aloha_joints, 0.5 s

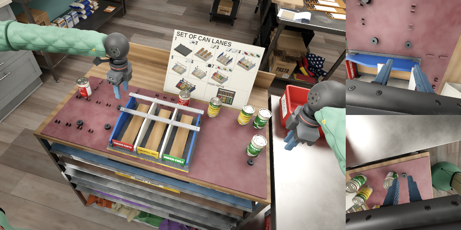R joints 121 64 -106 99 -75 100 -68, 737 -460 196, 0 0 -100, -97 -23 0, 20. L joints 117 47 -104 112 -69 89 -21, 689 187 132, -4 -1 -100, 99 11 -4, 48. Torso joints 527. Camera 190 -282 756, 60 27 -75, 48 -87 7
[2.040, 0.825, -1.824, 1.957, -1.208, 1.556, -0.372, 0.43, 2.119, 1.113, -1.842, 1.735, -1.304, 1.749, -1.188, 0.18, 0.527]

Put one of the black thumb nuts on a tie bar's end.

[1.969, 0.885, -1.880, 2.017, -1.352, 1.465, -0.395, 0.43, 2.119, 1.114, -1.842, 1.736, -1.304, 1.748, -1.188, 0.18, 0.528]
